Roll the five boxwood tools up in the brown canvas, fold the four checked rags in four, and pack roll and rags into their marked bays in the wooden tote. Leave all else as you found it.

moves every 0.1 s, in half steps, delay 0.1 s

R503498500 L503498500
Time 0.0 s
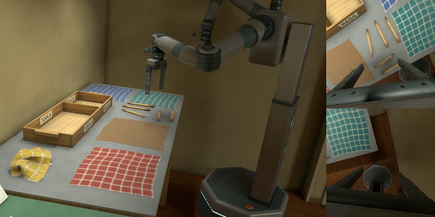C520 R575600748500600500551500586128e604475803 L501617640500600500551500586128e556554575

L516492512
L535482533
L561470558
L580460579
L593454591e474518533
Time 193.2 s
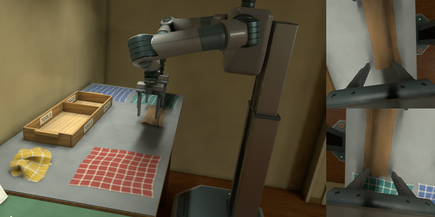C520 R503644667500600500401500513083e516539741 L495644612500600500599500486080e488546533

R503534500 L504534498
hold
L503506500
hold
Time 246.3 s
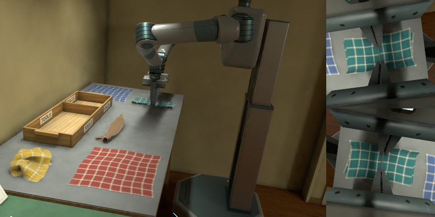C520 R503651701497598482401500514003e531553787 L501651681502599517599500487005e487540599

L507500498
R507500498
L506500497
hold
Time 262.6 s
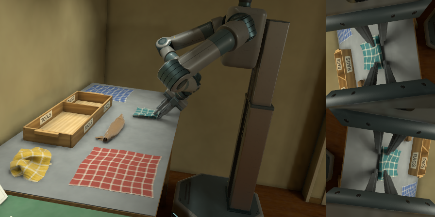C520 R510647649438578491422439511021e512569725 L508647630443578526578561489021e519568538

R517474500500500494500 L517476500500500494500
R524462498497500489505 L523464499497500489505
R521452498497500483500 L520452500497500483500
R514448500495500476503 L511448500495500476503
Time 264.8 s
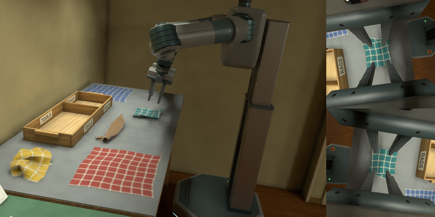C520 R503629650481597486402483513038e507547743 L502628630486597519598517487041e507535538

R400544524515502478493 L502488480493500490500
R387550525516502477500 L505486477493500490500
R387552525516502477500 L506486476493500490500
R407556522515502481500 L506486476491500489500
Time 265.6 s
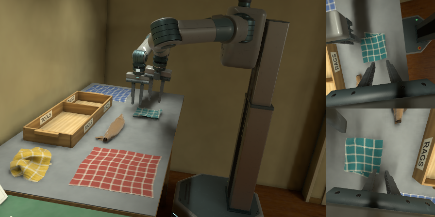C520 R477645656501600500401501514031e506550732 L502625623496599512599505486041e508529536

R497546503 L504488482493500490500
R501530501 L504490487
R501516501
hold
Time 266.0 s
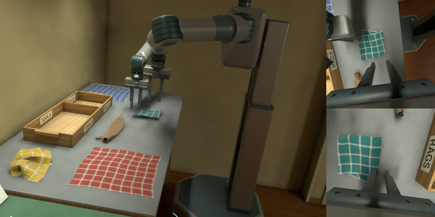C520 R476651656501600500401501514031e507554730 L502623621501600509599500486041e508527535

L503498500
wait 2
R504504504
R506504508
R510504512
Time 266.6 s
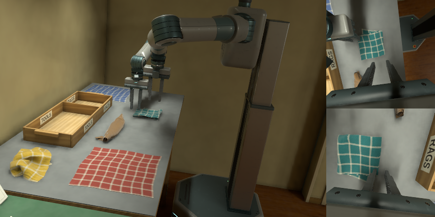C520 R476651656501600500401501514031e507555730 L502623620501600509599500486041e508526535

R513504518
R513504521
R515504522
R515504522
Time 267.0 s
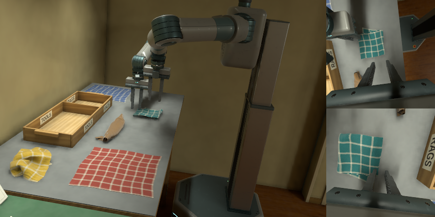C520 R477651658500600499401500514031e507555732 L502623620501600509599500486041e508526535

R515504522
R515504522
R515504519
R515498519
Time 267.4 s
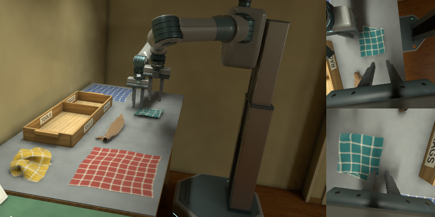C520 R479651661500600499401500514031e507554735 L502623620501600509599500486041e508526535

R512490517
R509476514
R506460508e493472507
R504452504
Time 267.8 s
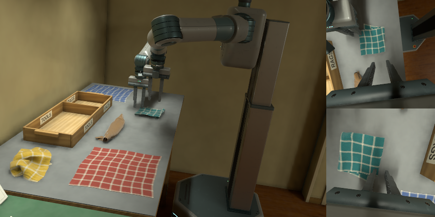C520 R480650663500600500401500514031e508554738 L502623620501600509599500486041e508526535

R504452501
R504466501
hold
hold
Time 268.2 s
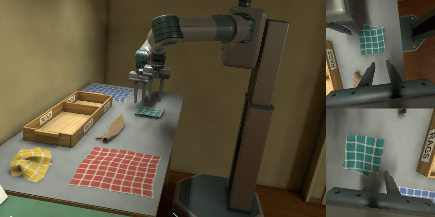C520 R481643663500600500401500514031e507549739 L502623620501600509599500486041e508526535

R500496503
hold
hold
hold
R507496507490500502503 L486506523506500500494
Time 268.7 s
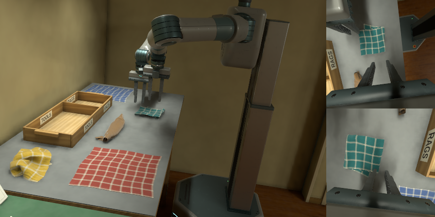C520 R481643663500600500401500514031e507549740 L502623620501600509599500486041e508526535

R510496512480500503510 L467516546514500500488e486514520
R515496522470500505500 L447526573524500498500e481524529
R519496526462498505506 L434534592528500496494
R520494528456500505500 L426538601534500496500
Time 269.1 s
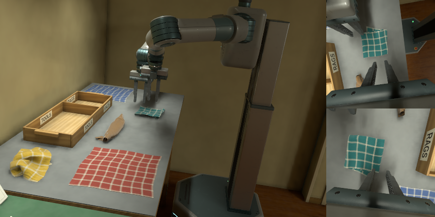C520 R481643664499600493401500514041e508550746 L499625625502599514599500486029e507528537

R520496525455500507503 L426540604534500496497
R520498522459500505500 L428548602532498498500
R520502516465500505500 L433558602530498498500
R517510511472500504500 L444572599524498498500
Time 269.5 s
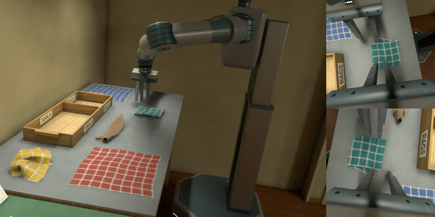C520 R484642668496596471401500514050e516555764 L488631640505595530599499486020e503534543

R516520504480500503500 L453582593518500498500e474574577
R510528498487500502500 L468580572513500501500e480564567
R508536497493500502500 L480570550
R506536497 L492554526
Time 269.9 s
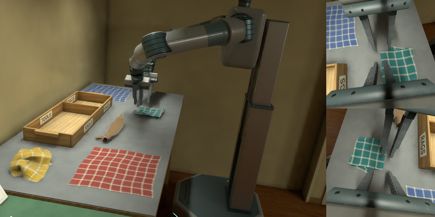C520 R486645669494591460401500514050e522559771 L480642654506591540599499486020e499545554

R506534500 L497540511
R504522498 L500526503
R503512500
hold
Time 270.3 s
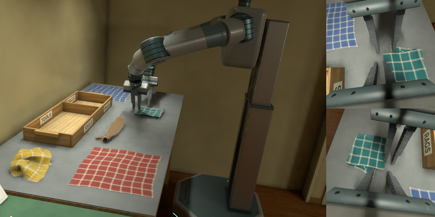C520 R487650669494591458401500514050e524563771 L478650657506591542599500486020e499550557

hold
R497502500
R494502497
R490502496500500500500
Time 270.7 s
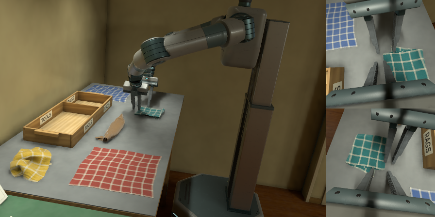C520 R487650669494591458401500514050e524563771 L478650657505591542599500486020e499550557

R486502495 L503504500500500500500
R484502493
R484502493
R484502493
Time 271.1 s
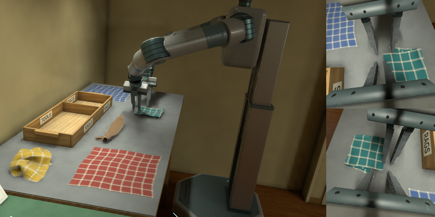C520 R485650668495591458401500514050e523563769 L478650657506591542599500486020e499550557

R484502493e490496485
R483502495
R483502495
R484502496
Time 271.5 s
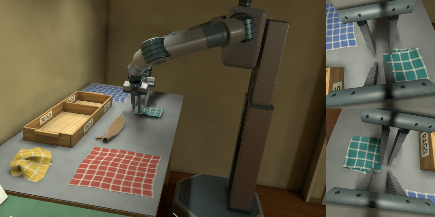C520 R483650667495591458401500514050e522563768 L478650657506591542599500486020e499550557

R487502496
R490502496
hold
hold
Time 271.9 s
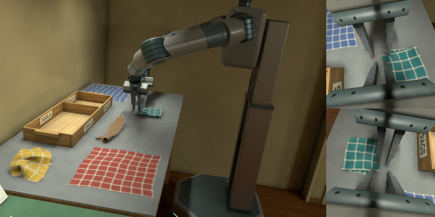C520 R480650666495591458401501514050e521562766 L478650657506591542599500486020e499550557

hold
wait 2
R501476501 L503488500
R499450507501500501497 L503470500
R488430530508500500497 L506450500
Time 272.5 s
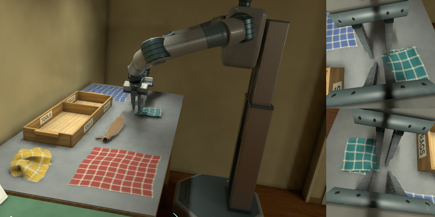C520 R480650666495591458401500514050e520562766 L478650657506591542599500486020e499550557

R475426559518500498500 L508434500499500501504
R465436586527500498500 L514432500490500502500
R456450604531500496497e480428509 L517438500483500503503e478446520
R452460614535500495500e482432505 L521446501476500502500
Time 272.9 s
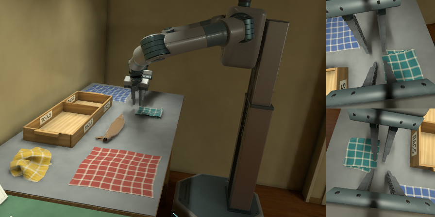C520 R477640672495593464401500514047e519554769 L479642657505591541599500487024e499546555

R449466617535500495500e482436499 L524450501472500504503
R449466617537500493500e483440495 L527450501472500504500
R449468617535500495496 L530450501470500505504
R446478617535500495500 L528450499470500505500
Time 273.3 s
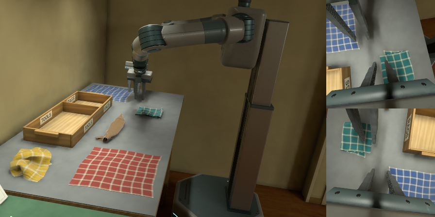C520 R469635689497598481401500514044e516544770 L482634657504596529599500486030e495537561

R443492615531500496500 L530452501469500504503
R442520608523500497500 L530452501470500502500
R442544599 L530454501470500502503
R444558585 L527456501473500502500
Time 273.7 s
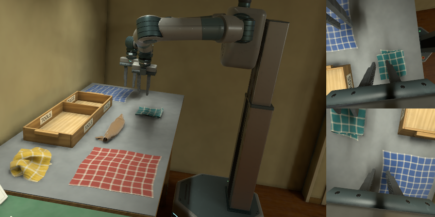C520 R460633706500600497401500513040e515539769 L486627657502599514599500487037e491529569

R452556571 L524462501477500503500
R466540548 L517472500483500503500
hold
hold
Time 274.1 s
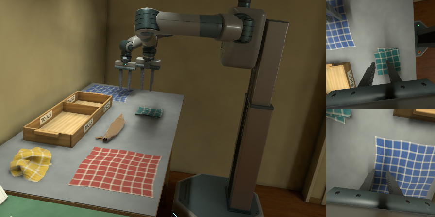C520 R452642718501600499401501514040e515544768 L489621658500600502599500487040e488523577

hold
hold
R503500500501500501500
hold
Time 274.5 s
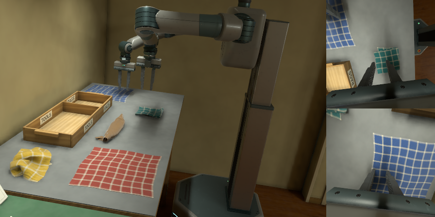C520 R451643720500600500401500514040e515545768 L490620657499600500599501487040e488522579

R503498500
R503500500
R501512499e495506487
R503526497
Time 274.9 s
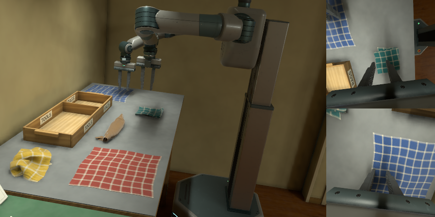C520 R451643720500600500401500513040e515545768 L490620658500600500599500486040e488522579

R501540496
R501544496
R503538497
R504528498
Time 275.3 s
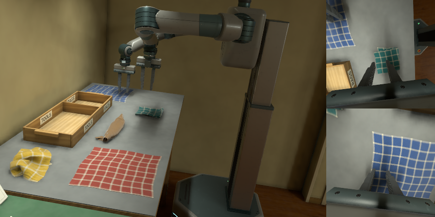C520 R451648719500600500401500514040e515547766 L490621658500600500599500486040e488522579

R503516500
hold
hold
hold
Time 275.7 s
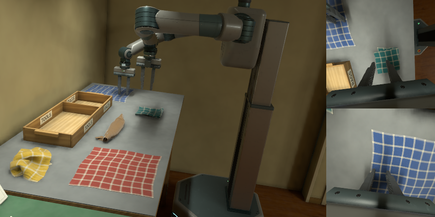C520 R451652719500600500401500514040e515550765 L490621658500600500599500486040e488522579

R521500495
R542500493
R568500490
R583500488e521492542
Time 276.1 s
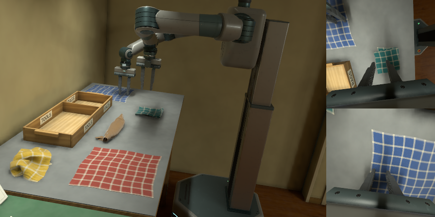C520 R453652719500600500401500514040e516550766 L490621658500600500599500486040e488522579

R594500485e522492543
R600500485e524494542
R601500483e524498539
R601500483e524500536
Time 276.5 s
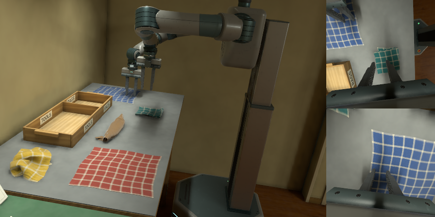C520 R465652717499600500401499514040e519548773 L490620658500600500599500486040e488522579

R601500483e522504532
R601500483e522502532
R603500485
R600500485
